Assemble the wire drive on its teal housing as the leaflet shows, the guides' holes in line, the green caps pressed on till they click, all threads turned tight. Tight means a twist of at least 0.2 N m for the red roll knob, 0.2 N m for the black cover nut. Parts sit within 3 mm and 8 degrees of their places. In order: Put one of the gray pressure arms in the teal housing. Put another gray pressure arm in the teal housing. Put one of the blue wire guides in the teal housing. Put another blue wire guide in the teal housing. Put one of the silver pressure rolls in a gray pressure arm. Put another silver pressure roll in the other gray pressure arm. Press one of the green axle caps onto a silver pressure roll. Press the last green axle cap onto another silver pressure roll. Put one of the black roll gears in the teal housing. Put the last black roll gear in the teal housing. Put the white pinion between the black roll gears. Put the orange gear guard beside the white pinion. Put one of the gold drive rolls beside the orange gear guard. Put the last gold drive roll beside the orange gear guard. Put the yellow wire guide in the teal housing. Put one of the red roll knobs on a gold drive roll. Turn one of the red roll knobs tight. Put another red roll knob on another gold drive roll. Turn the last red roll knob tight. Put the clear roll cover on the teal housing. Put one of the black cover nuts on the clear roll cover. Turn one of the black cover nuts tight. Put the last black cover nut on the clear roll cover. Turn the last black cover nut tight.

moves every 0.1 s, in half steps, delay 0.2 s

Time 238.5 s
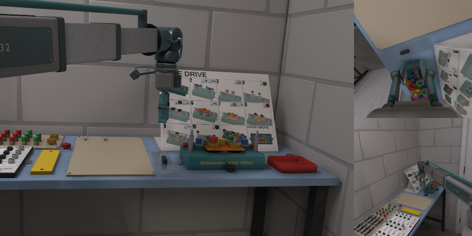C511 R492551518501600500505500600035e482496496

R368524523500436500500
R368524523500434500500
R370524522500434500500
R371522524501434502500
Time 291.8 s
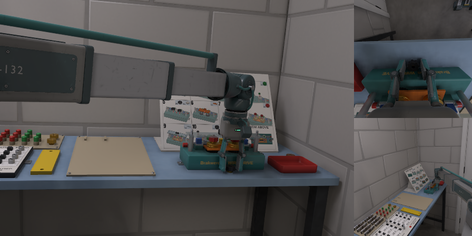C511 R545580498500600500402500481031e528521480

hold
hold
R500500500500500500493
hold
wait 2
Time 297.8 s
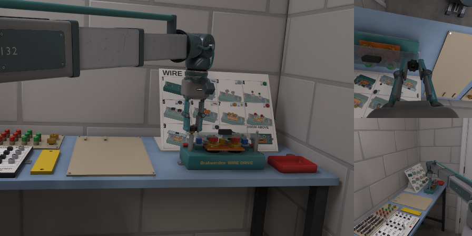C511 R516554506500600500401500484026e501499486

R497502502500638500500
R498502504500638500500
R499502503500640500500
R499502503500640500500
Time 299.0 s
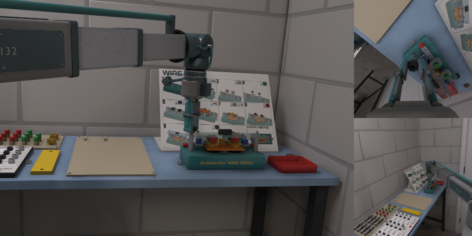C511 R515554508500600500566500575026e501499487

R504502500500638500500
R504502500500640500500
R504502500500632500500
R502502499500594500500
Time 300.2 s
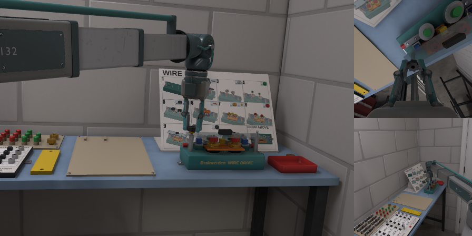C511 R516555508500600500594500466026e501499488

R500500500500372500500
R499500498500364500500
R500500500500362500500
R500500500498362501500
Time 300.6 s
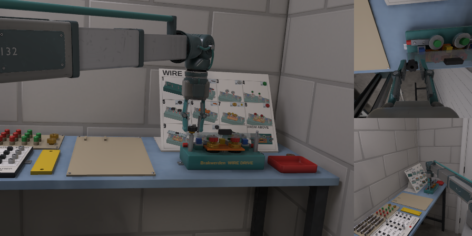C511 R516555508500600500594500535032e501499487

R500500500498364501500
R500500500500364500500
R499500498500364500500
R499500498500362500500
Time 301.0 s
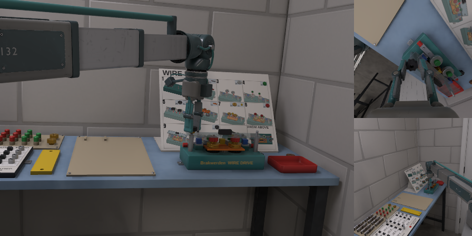C511 R516555508500600500549500587032e501499488

R499500498500362500500
R500500500500362500500
R500500500500362500500
R500500500500362500500
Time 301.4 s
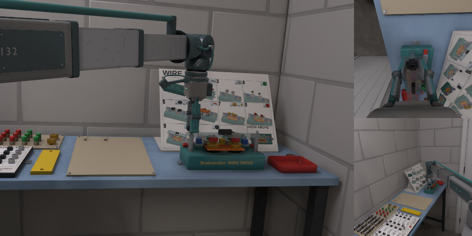C511 R516555507500600500470500595032e501499487

R500500500500364500500
R500500500500364500500
R500500500500364500500
R500500500500362500500
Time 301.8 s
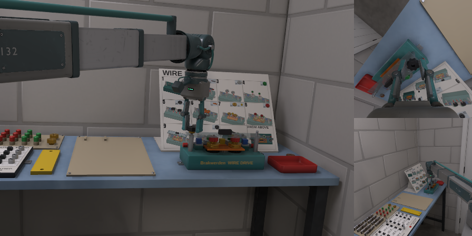C511 R516555507500600500410500544032e501499487

R500500500500362500500
R500500500500362500500
R499500498500362500500
R499500498500364500500
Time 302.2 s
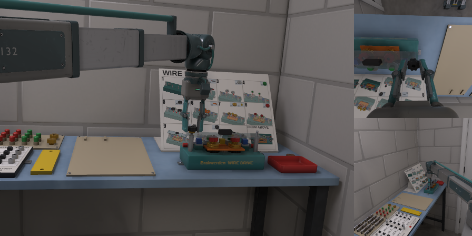C511 R516555507500600500406500466032e501499487

R499500498500364500500
R500500500500364500500
R500500500500362500500
R500500500500362500500
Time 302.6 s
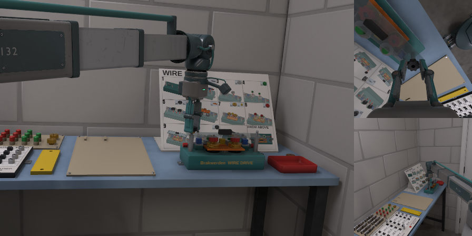C511 R516555507500600500460500409032e501499487

R500500500500362500500
R500500500500370500500
R500500500500408500500
R500500500500452500500
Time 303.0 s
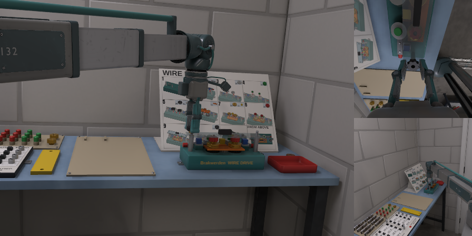C511 R516555507500600500538500408032e501499487

R500500500500484500500
hold
hold
R500500500500516500468
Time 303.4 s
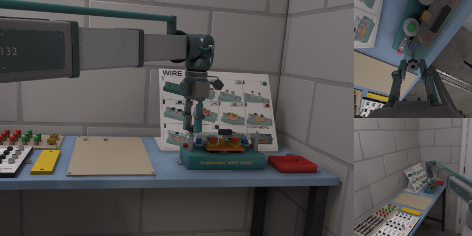C511 R516555507500600500565500424032e501499487

R500500500500536500500
R500500500500574500500
R500500500500604500500
R500500500500626500500
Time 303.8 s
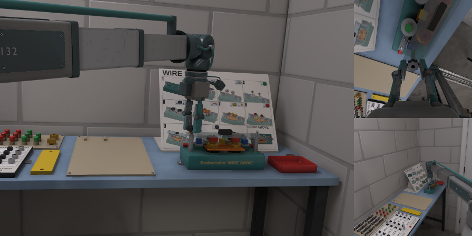C511 R516555507500600500555500417030e501499487

R500500500500634500500
R500500500500638500500
R500500500500638500500
R500500500500638500500
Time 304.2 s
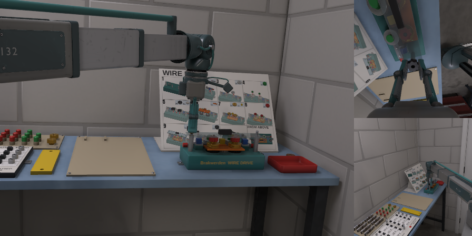C511 R516555507500600500487500401025e502499487

R500500500499638498500
R500500500499638498500
R500500500499638498500
R500500500500638500500
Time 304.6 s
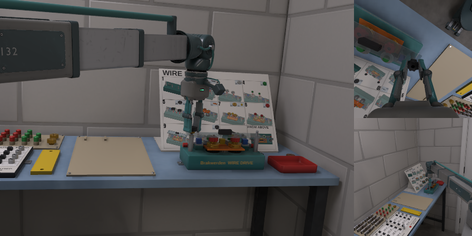C511 R516555507500600500413500450025e501499487

R501500502500638500500
R501500502500636500500
R501500502500636500500
R501500502500638500500
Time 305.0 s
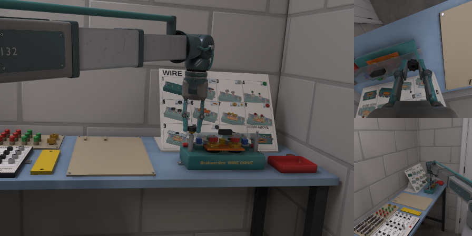C511 R516555507500600500404500528025e501499487

R501500502500638500500
R501500502500638500500
R501500502500638500500
R501500502500638500500
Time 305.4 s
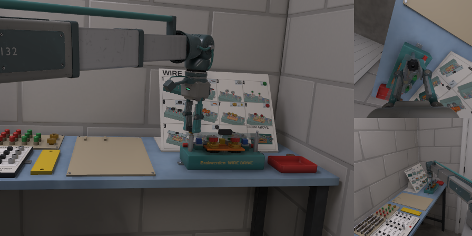C511 R516555507500600500445500584025e501499487

R503500501500638500500
R503500501500636500500
R502500499500636500500
R502500499499638498500
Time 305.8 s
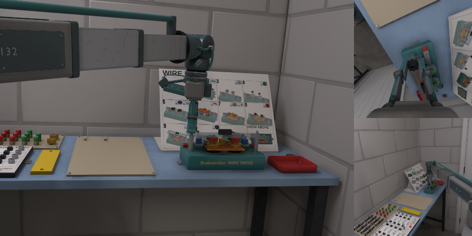C511 R516555507500600500523500597025e501499487

R502500499500638500500
R502500499500638500500
R502500499500638500500
R502500499500638500500
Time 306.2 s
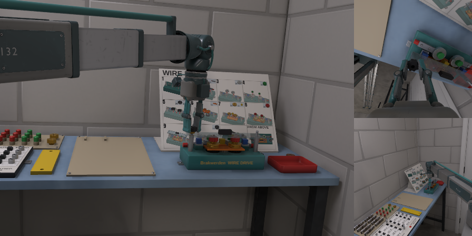C511 R516555507500600500591500542025e501499487

R500500500498630501500
R500500500498592501500
hold
R500500500500516500500
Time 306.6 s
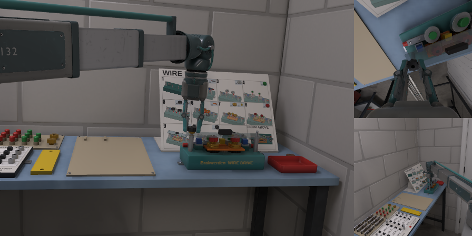C511 R516555507500600500597500475025e501499487

hold
hold
hold
R500500500500484500510
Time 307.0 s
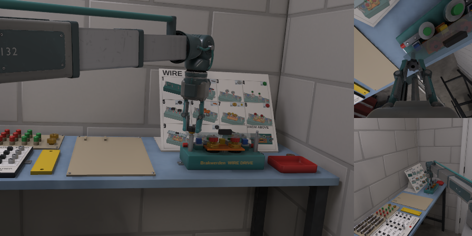C511 R516555507500600500593500462025e501499487

R500500500500464500507
R500500500500426500500
R500500500500396500500
R500500500500374500500
R500500500500366500500
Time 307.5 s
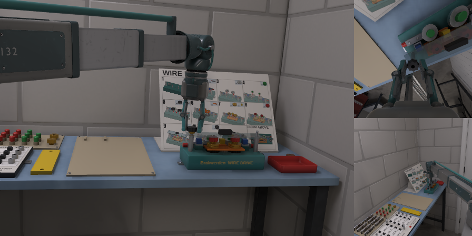C511 R516555507500600500598500480032e501499487

R500500500500364500500
R500500500500362500500
R500500500500362500500
R500500500500362500500
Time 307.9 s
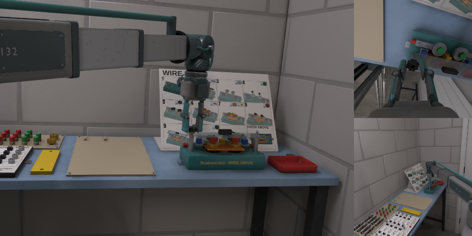C511 R516555507500600500585500553032e501499487

R500500500500362500500
R500500500500364500500
R500500500500364500500
R500500500500364500500
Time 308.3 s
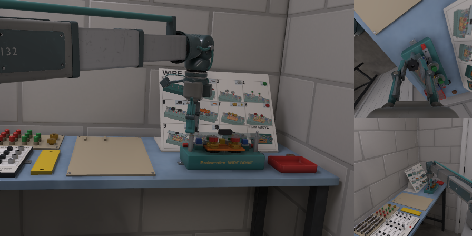C511 R516555507500600500520500598032e501499487

R500500500500362500500
R500500500500362500500
R500500500500362500500
R500500500500362500500
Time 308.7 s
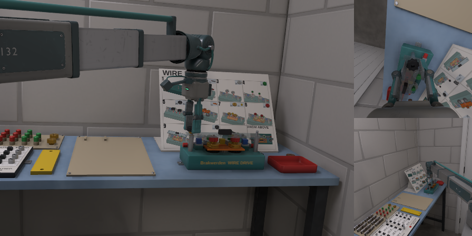C511 R516555507500600500443500582032e501500487

R500500500500362500500
R500500500500364500500
R500500500500364500500
R500500500500364500500
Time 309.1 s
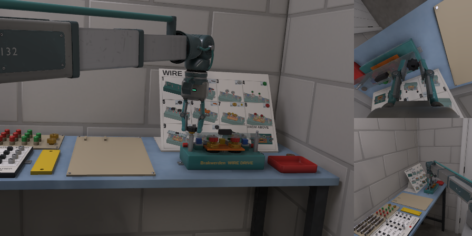C511 R516555507500600500400500505032e501500487

R500500500500362500500
R500500500500362500500
R500500500500362500500
R500500500500364500500
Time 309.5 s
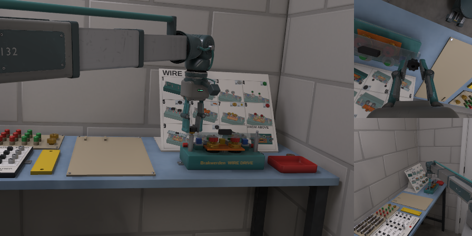C511 R516555507500600500420500440032e501500487

R500500500500364500500
R500500500500362500500
R500500500500362500500
R500500500500370500500
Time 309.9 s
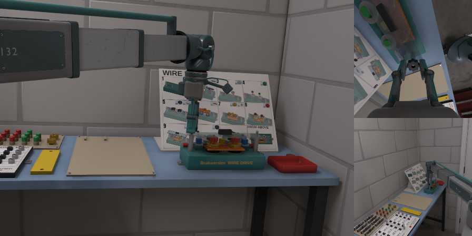C511 R516555507500600500488500401032e501500487

R500500500500408500500
hold
R499500498500484500500
hold
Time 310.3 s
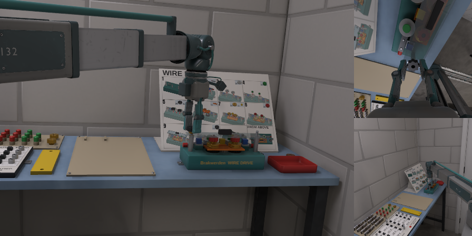C511 R516555507500600499559500419032e501500487

hold
R500500500500516500468
R501500502500536500500
R501500502500574500500
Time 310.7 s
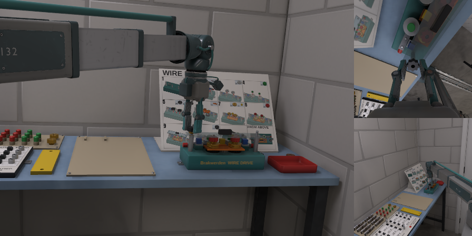C511 R516555507500600499565500424032e501500487

R500500500500604500500
R500500500502626499500
R500500500502634499500
R500500500500638500500
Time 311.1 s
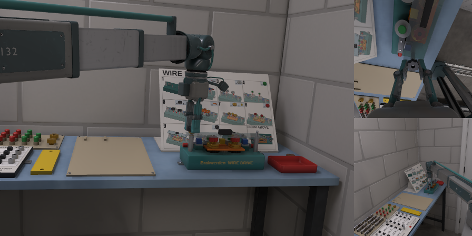C511 R516555507500600499535500406026e501500487

R500500500500638500500
R500500500500638500500
R500500500500638500500
R500500500500638500500
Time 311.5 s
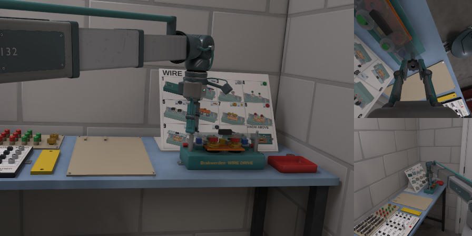C511 R516555507500600500457500410025e501500487

R500500500500638500500
R500500500500636500500
R500500500500636500500
R500500500500636500500
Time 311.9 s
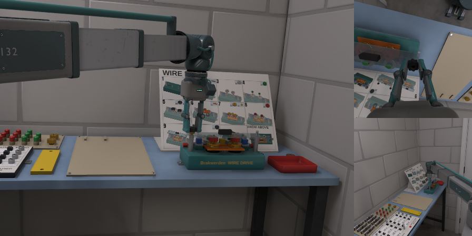C511 R516555507500600500402500479025e501500487

R500500500500638500500
R501500502500638500500
R501500502500638500500
R501500502500638500500
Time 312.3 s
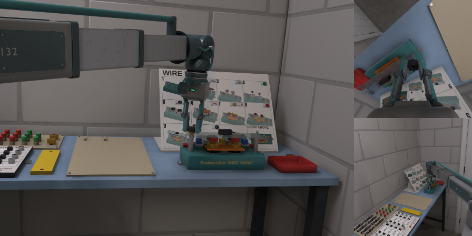C511 R516555507500600500412500547025e501500487

R500500500499638498500
R500500500500638500500
R500500500500638500500
R500500500498636501500
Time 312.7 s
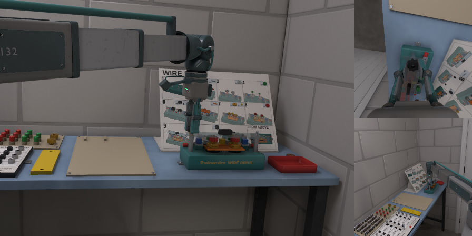C511 R516555507500600500473500596025e501500487

R500500500498636501500
R500500500500636500500
R500500500500638500500
R502500499500638500500
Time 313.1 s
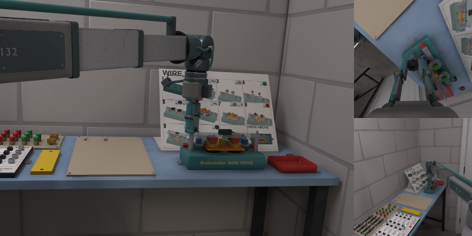C511 R516555507500600500551500586025e501500487

R500500500500638500500
R500500500500638500500
R500500500500630500500
R500500500500592500500
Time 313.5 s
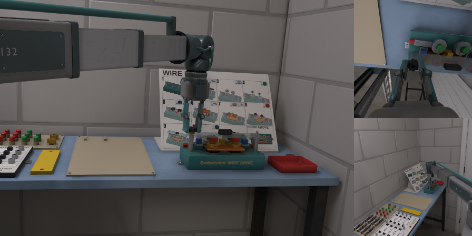C511 R516555507500600500597500523025e501500487

R500500500500550500500
hold
hold
hold
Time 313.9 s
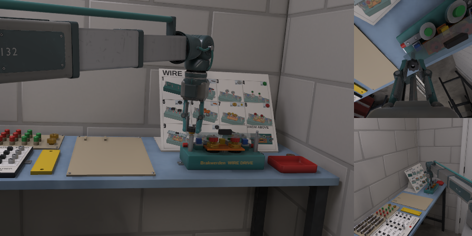C511 R516555507500600500593500463025e501500487

R500500500500484500510
R500500500500464500506
R500500500500426500500
R500500500500394500500
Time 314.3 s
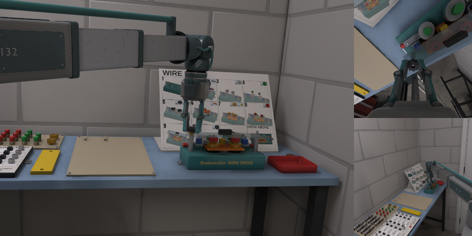C511 R516555507500600500593500463025e501500487

R500500500500372500500
R500500500500366500500
R500500500500364500500
R500500500500364500500
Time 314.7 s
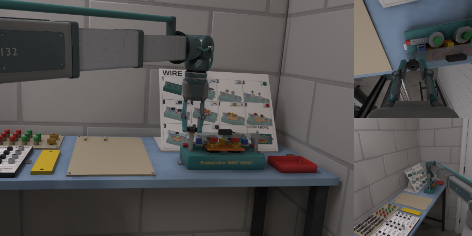C511 R516555507500600500599500516031e501500487

R500500500500362500500
R500500500500362500500
R500500500500362500500
R500500500500362500500
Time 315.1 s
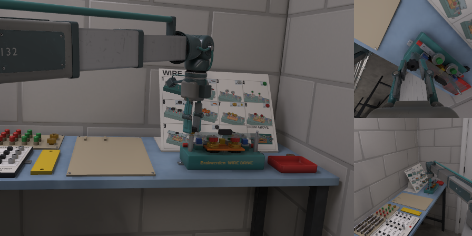C511 R516555507500600500549500587031e501500487

R500500500500362500500
R500500500500364500500
R500500500500364500500
R500500500500364500500
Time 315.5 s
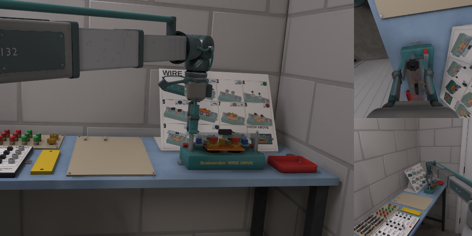C511 R516555507500600500480500598031e501500487

R500500500500362500500
R500500500500362500500
R500500500499362498500
R500500500499362498500
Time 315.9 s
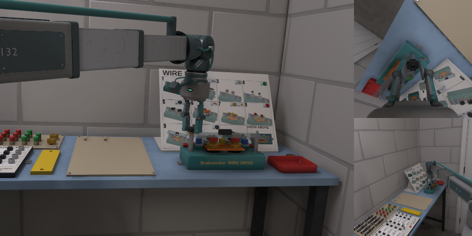C511 R516555507500600500415499553031e501500487

R500500500500362500500
R500500500500364500500
R502500499500364500500
R500500500500364500500
